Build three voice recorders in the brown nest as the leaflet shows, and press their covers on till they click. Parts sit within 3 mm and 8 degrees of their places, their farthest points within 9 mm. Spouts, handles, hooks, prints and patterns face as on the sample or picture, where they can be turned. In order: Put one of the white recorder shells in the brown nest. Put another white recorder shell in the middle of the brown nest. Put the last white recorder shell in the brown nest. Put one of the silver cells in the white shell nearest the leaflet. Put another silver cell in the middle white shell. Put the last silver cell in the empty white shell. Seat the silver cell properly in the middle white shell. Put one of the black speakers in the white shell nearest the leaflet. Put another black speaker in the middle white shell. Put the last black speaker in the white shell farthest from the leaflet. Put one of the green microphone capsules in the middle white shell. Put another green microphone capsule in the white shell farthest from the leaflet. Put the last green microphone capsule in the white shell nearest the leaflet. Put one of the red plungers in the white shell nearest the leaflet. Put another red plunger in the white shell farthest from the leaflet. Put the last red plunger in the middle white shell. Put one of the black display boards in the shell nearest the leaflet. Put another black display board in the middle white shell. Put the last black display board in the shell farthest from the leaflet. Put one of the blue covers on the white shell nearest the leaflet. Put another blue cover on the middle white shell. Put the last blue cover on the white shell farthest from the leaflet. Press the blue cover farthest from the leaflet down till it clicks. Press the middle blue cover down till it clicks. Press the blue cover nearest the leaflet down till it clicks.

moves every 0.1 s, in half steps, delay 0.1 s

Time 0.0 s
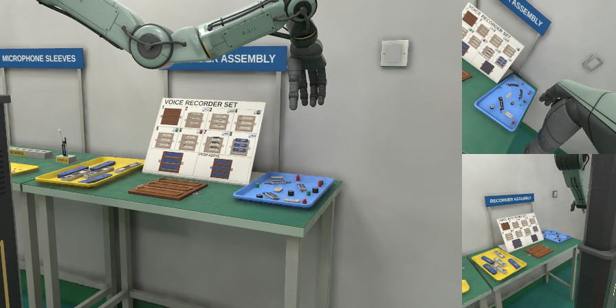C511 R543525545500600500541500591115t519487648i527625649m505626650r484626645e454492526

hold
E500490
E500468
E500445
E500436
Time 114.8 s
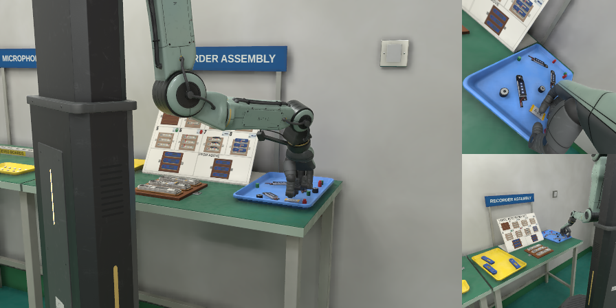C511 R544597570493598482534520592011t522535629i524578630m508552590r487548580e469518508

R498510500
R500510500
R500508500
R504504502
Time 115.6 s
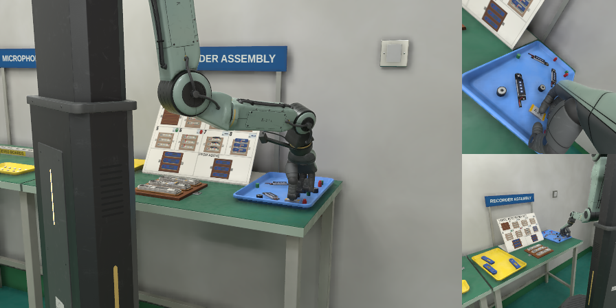C511 R546599572493598480534521592010t522535629i524577630m508552590r487548580e472518510

R510500510
R504494504i499502501
R502488500
R502484500
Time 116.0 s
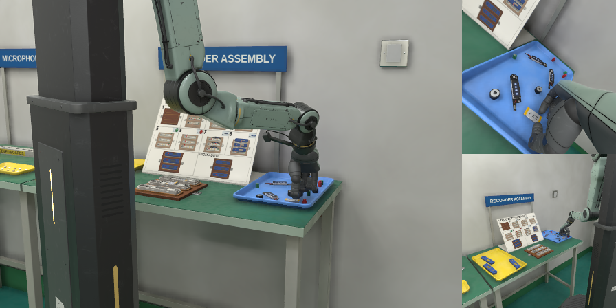C511 R548599574493598480534521592011t522535629i523578631m508552590r487548580e475517512

R500484502502500500500i500499499
R500490504510500496500
R500494506518500494500
R498498508526500492500
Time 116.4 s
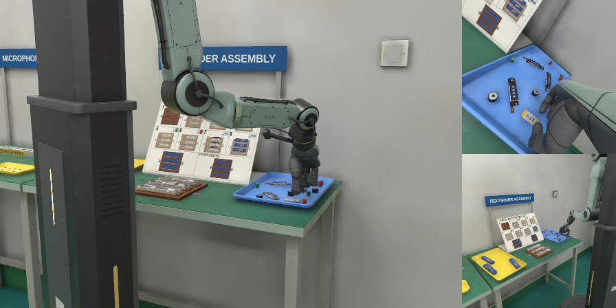C511 R548596574494598483534518592011t522535629i523578631m508552590r487548580e473518511

R502500510530500490500
R502502508524502492500
R502500504514502494500
hold
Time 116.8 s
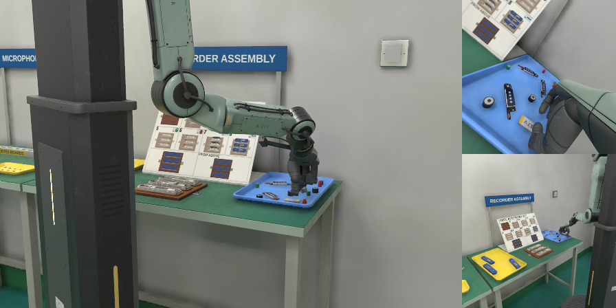C511 R549596577501600504535496594011t522535629i523578630m508552590r487548580e468518507

hold
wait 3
R498500498498500502500
R494502494492500502500
R490502488484500506500
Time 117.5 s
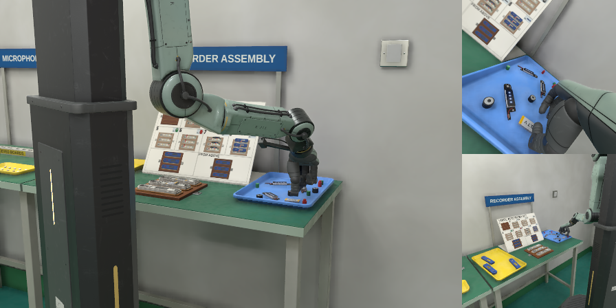C511 R548596577501600504535496594011t522535629i523578630m508552590r487548580e468518507

R486502482480500508500
R484502480476500508500
R484504478476500508500
R490504484482500506500
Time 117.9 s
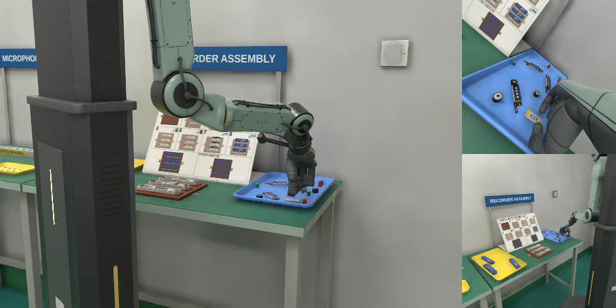C511 R546596574497600492535508593011t522535629i523578630m508552590r487548580e468518508

R494506492490500504500
R496508498
R498510498
R500510500
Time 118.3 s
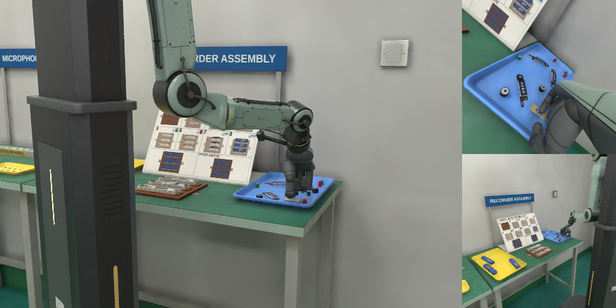C511 R543597570493598481535520592011t522535629i523578630m508552590r487548580e469518508

R502508502
R506504504
R510502508
R516502514i500502501
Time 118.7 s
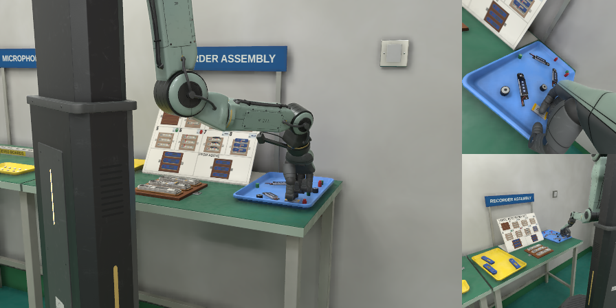C511 R544599571493598481535520592010t522535629i524577630m508552590r487548580e470518509

R520502518
R518502516
R512500510
R506494504
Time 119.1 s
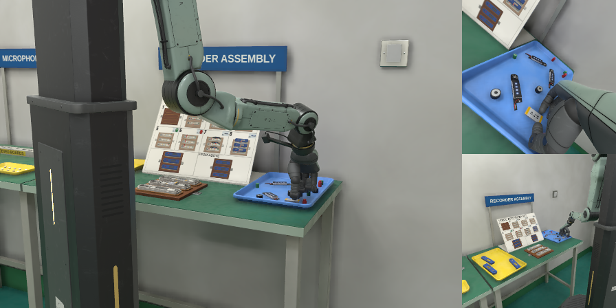C511 R548600574493598481535520592011t522535629i524578631m508552590r487548580e475517512

R502488500
R500484500i500499500
R500484502
R500488504508500498500
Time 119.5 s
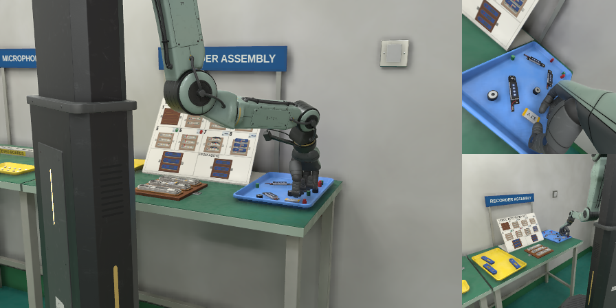C511 R548598574493598481535520592011t522535629i524578631m508552590r487548580e475517512

R500494506518500494500
R498498506526498490500
R496500506530498490500
R498500506524500492500
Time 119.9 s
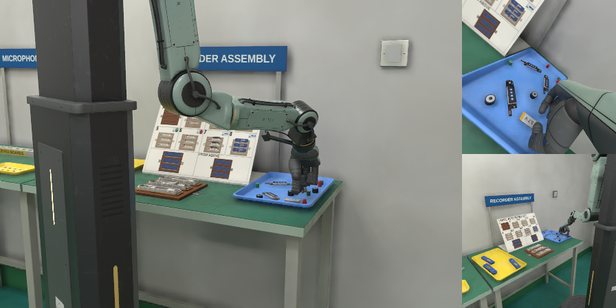C511 R549596576497600493534508594011t522535629i524578631m508552590r487548580e471518509

R502500504514502496500
hold
R500502500
hold
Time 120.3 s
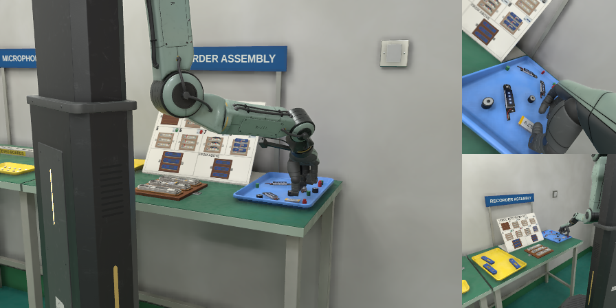C511 R549596578501600505535495594011t522535629i524578631m508552590r487548580e468518507

hold
R500500500500500498500
hold
hold
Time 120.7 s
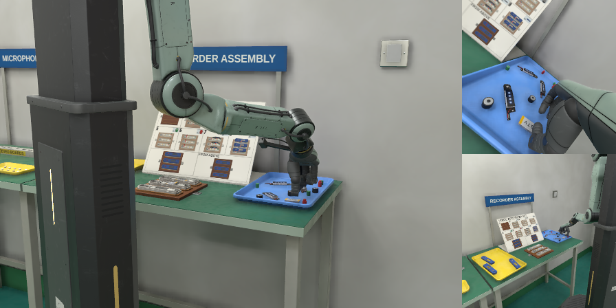C511 R549596578501600505535495594011t522535629i524578631m508552590r487548580e468518507

hold
R498500498496500502500
R494500494492500504500
R490502488486500506500
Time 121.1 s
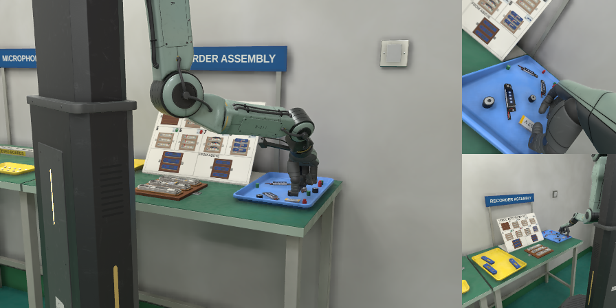C511 R548596577501600503535497594011t522535629i524578631m508552590r487548580e468518507

R486502482480498508500
R484502478476498508500
R486504478476500508500
R490504484482502506500
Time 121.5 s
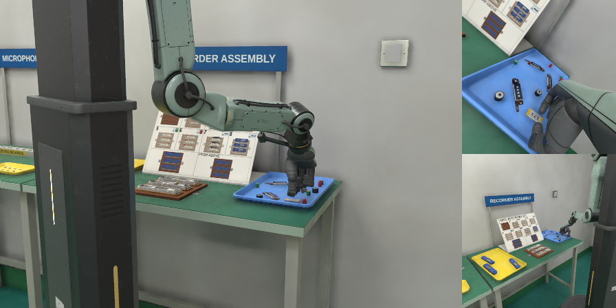C511 R545596572495599487534513593011t522535629i524578631m508552590r487548580e469518508

R494504492490500504500
R498508498
R500510500498500500500
R500510500
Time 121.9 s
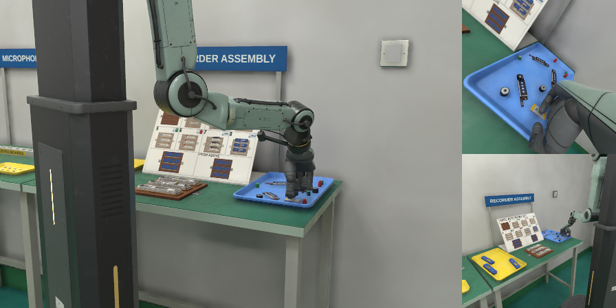C511 R544598570493598481534520592011t522535629i524578631m508552590r487548580e470518509

R500508500
R504504504
R510504508
R518502516i499502501
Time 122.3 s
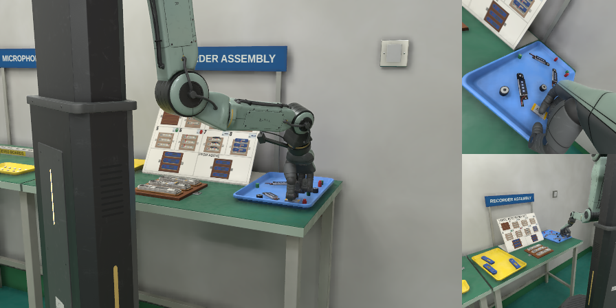C511 R544599571493598481534521592010t522535629i524576630m508552590r487548580e471518509

R524502520
R522502518
R514500512
R506494506
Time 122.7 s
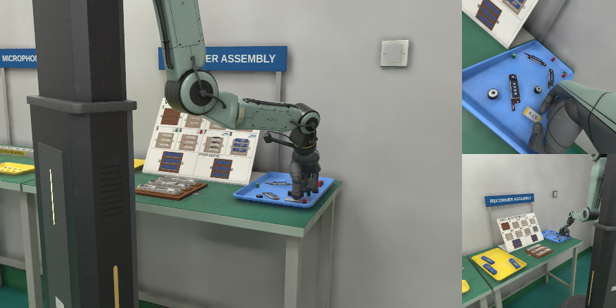C511 R549600575493598480534521592011t522535629i523578631m508552590r487548580e476517512

R500488500
R498484500i500499500
R500484500502500500500
R500488502510500498500
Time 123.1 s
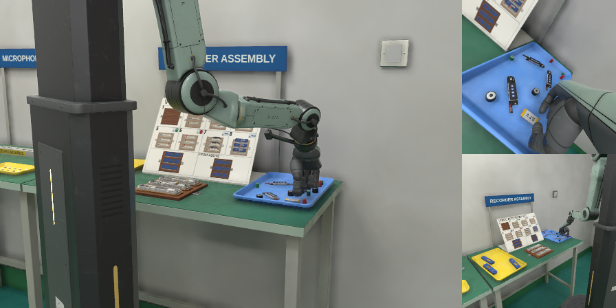C511 R549597575493598481534521592011t522535629i523578631m508552590r487548580e476517513

R498494504518500494500
R496498506526500490500
R496500506530500490500
R498500506522500492500
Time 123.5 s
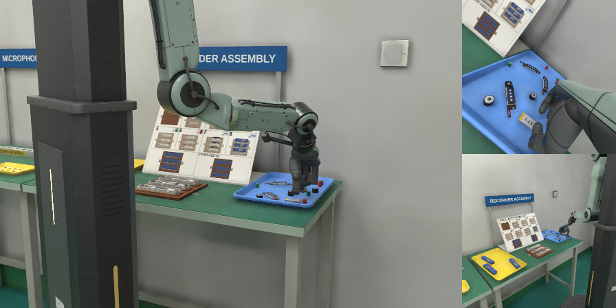C511 R549596577498600496534504594011t522535629i523578631m508552590r487548580e471518509

R500502502512500494500
R500502502506500498500
hold
hold
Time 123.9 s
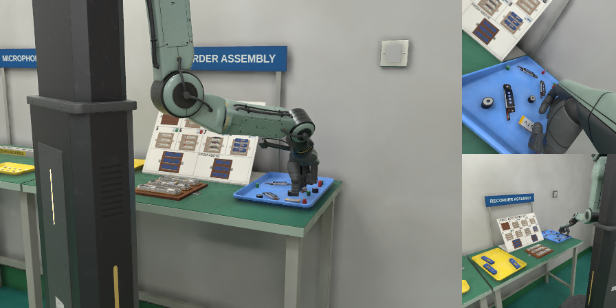C511 R549596578502600505534495594011t522535629i523578631m508552590r487548580e468518507

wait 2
R494506496
R490516492
R490526492
R494530494
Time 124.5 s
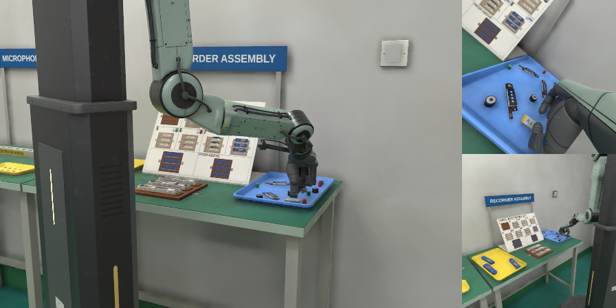C511 R548598577501600505534495594011t522535629i523578631m508552590r487548580e467518507

R496524496
R500512498
R500506500
Rt500499500
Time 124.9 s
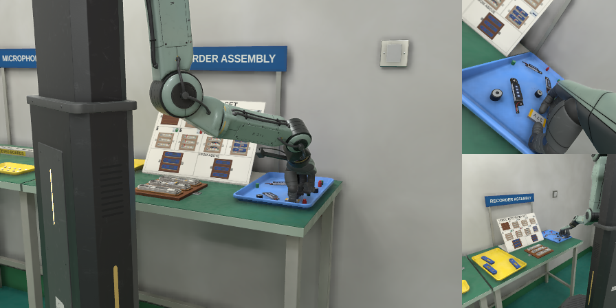C511 R547602576502600505535495594010t522536629i523578631m508552590r487548580e468518507

hold
Rt500500501i500498499
Rt500504501i501495500
hold
Ri501495500
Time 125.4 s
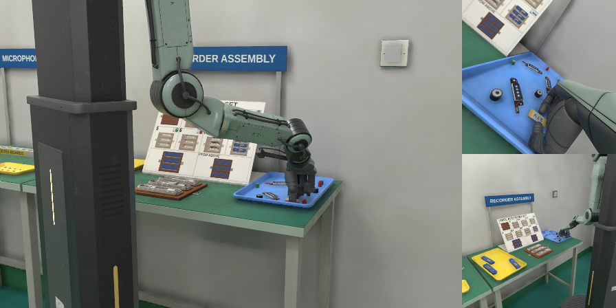C511 R547602576502600505535495594009t522536628i524576630m508552590r487548580e468518507

Rt500498500i500499500
Rt500500499i500498498m500500498r500500498
Rt500501499i500497498m500499496r500500496
Rt500503499
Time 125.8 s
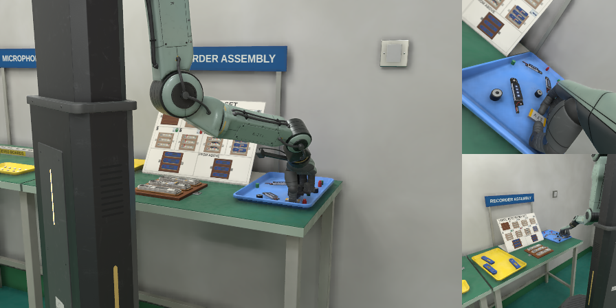C511 R547602576502600505535495594006t522538628i524573630m508552589r487548580e468518507

Rm500500496r500500496
Rm500500496r500500497
Rm500500496r500500497
R500500500i501497499m500500496r500501497
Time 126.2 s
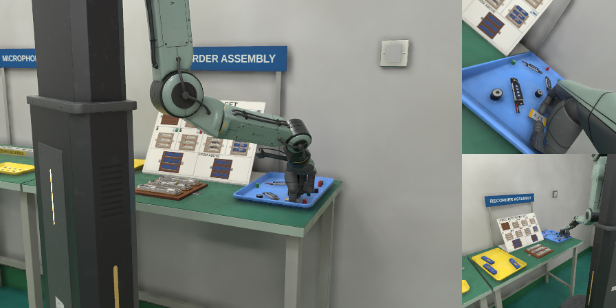C511 R547602576502600505535495594005t522538627i524573630m508552585r487548575e468518507

R498494500
R498484500m500501497r500501497
R494464500500496500500
R486448502500488500500
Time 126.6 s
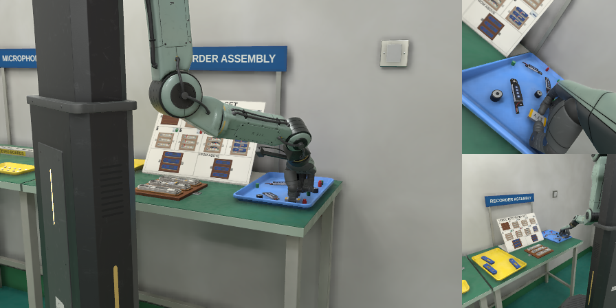C511 R547601576502600505534495594005t522538628i525573630m508552580r487549571e467518507

R468446506500472500500t501503499i500497499m500501499r500501499
R448456509500454500500
R432476513500442502500
R422492515500434502500
